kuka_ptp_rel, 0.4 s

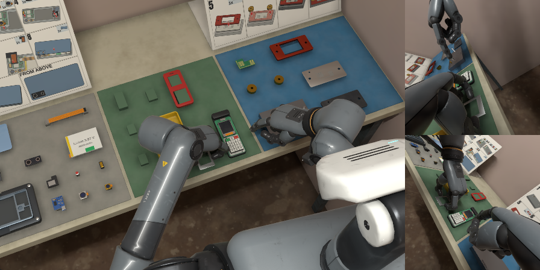R joints -2 28 -32 140 18 -83 12, 420 -92 75, 1 1 -100, 82 57 1, 0, tips 35 77 94, 30 110 121, 6 40 65, -13 38 59. L joints 5 25 -26 120 47 -80 -34, 447 77 0, 1 1 -100, -28 96 0, 20, tips 17 -21 107, 26 -70 109, 6 -44 71, -13 -40 62. Torso joints 690. Base. Camera -57 234 1087, 46 -14 -88, -24 -97 2

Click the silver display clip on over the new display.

L: PTP_REL {A1 0.90, A2 0.22, A3 0.59, A4 1.72, A5 0.62, A6 -1.88, A7 1.59}
L: GRIP(4.6)
L: SET_thumb({thumb_x -0.7, thumb_y -2.0, thumb_z 0.1})
L: SET_index({index_x -1.0, index_y 2.6, index_z -0.7})
L: SET_middle({middle_x 0.0, middle_y -0.1, middle_z -2.7})
L: SET_ring({ring_x -0.1, ring_y -1.3, ring_z -2.1})
